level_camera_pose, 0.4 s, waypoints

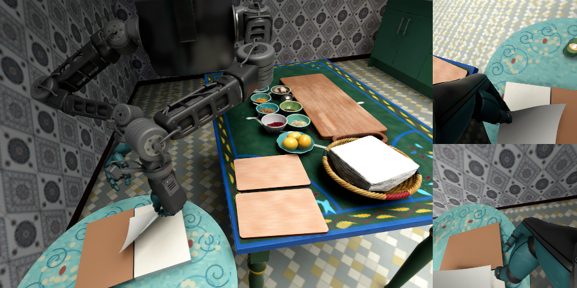R -352 529 501, 32 63 -70, -87 49 4, 19, tips 15 23 124, 15 70 125, 6 43 75, -10 41 66. L -191 487 362, -47 84 26, -70 -53 47, 0, tips 15 -40 126, 17 -53 126, 6 -44 68, -10 -41 61. Camera 636, -6 62 79, 100 9 0
R412632375532563430413549504019t500500500i500500500m500500500r500500500 L452622340453584526430447547000t500500500i500500500m500500500r500500500

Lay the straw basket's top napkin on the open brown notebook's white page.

R412644374525559423420558518019r500499500 L462639335454585527431447549000t500489497i500508497m500500501r500500501
